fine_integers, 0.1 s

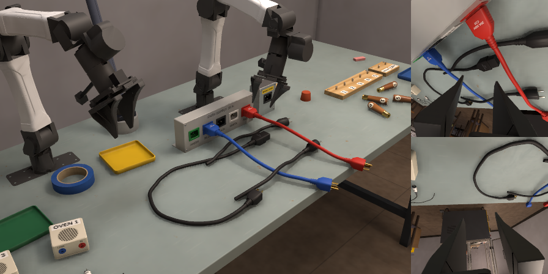R 362 -190 211, 55 20 -81, -35 94 -1, 52. L 341 299 118, 8 -41 -91, 66 71 -26, 53. Camera 1220 -617 713, -68 54 -49, 63 78 -3
36236,-18969,21116,-4454,24854,1345,5216,34137,29879,11779,9872,26901,-5420,5319

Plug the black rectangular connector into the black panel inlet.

36227,-18993,21105,-4454,24856,1345,5216,35023,28443,11688,13180,25779,-4476,5320
